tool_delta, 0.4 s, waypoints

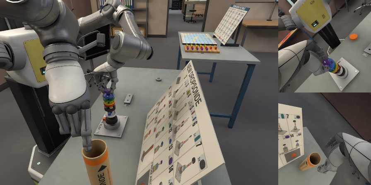R -118 254 266, 1 100 0, 32 0 -95, 48, tips 11 7 134, 16 95 135, 7 47 80, -11 43 71. L -139 358 617, 0 100 -1, 91 0 -42, 18, tips 16 -32 134, 25 -67 136, 6 -66 135, -11 -45 62. Base. Camera 566, -1 52 86, 100 1 0

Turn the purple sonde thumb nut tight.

R500500500500500500499t500500500i500500500m499500500r500500499 L499499500501502542502t500501500i500499500m501499500r500500502 B500500500
